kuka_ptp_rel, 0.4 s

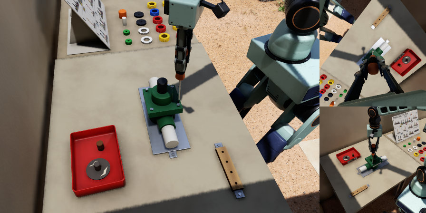R joints 38 10 45 109 -8 64 -127, 437 15 271, 0 0 -100, 69 72 0, 28. Torso joints 346. Base. Camera 726 516 717, -27 -62 -74, -92 40 1

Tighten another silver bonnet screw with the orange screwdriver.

PTP_REL {A1 0.05, A2 0.27, A3 0.01, A4 0.09, A5 0.01, A6 -0.13, A7 -1.72}
GRIP(0.0)
